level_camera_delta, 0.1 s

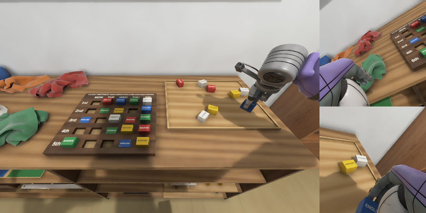R 361 315 341, 0 100 1, 79 0 61, 25, tips 15 25 124, 24 64 125, 6 66 125, -10 41 58. L -499 217 17, 0 100 0, 18 0 -98, 96, tips 15 12 123, 21 -106 124, 4 -106 125, -13 -107 122. Base. Head -10 44. Camera 1210, 0 70 72, 100 0 0

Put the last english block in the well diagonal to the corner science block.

R430501491499489500485t501515496i499492498m499494498r500500499 L500500500i500500500 B500500500
